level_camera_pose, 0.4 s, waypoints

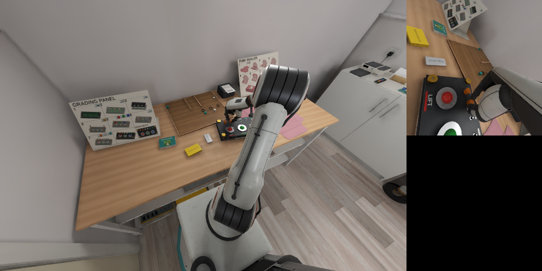R 193 663 678, 2 99 12, -87 -4 49, 3, tips 21 49 177, 22 84 178, 10 64 92, -15 60 82, -31 58 74. Base. Camera 732, 0 78 63, 100 0 0
R548666419502599512413496549003t500500500i500500500m500500500r500500500l500500500 B500500500

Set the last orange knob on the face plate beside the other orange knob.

R548667419502599512413496549000t501506498i501493498m500499500l501500500
